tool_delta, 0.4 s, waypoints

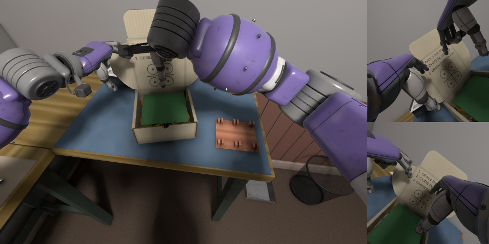R -67 251 430, -8 95 29, -19 -30 93, 62, tips 15 -5 125, 15 99 126, 6 44 74, -10 40 66. L -189 267 439, 20 82 53, -30 57 -77, 90, tips 15 5 124, 23 -99 126, 6 -100 125, -10 -40 66. Base. Camera 494, 0 75 67, 100 0 0

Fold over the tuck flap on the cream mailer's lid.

R498563426474503495500t500500500i500500501m500500499r500500499 L516471516502500498500t500500500i500500500m500500500r500500500 B500500500
